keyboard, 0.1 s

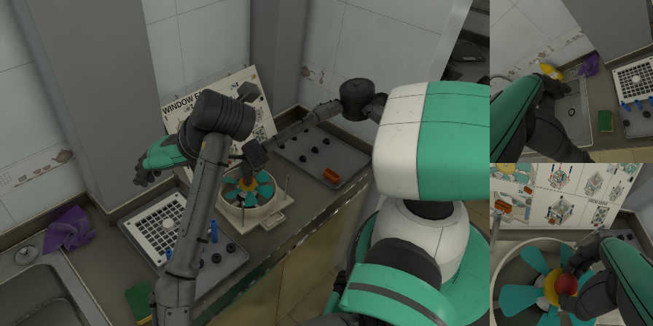R 13 845 826, -2 100 -1, 0 1 100, 25, tips 13 27 124, 24 67 125, 6 67 125, -10 42 56, -22 41 52. L -109 473 446, 0 100 0, 87 0 -49, 96, tips 15 12 123, 21 -106 124, 4 -106 125, -13 -107 122, -28 -104 102. Base. Camera 1719, 0 69 73, 100 -1 0

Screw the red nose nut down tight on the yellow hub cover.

R> z2 thumb -1 -2 0 index 0 2 0 middle 0 2 0 ring 0 -1 1
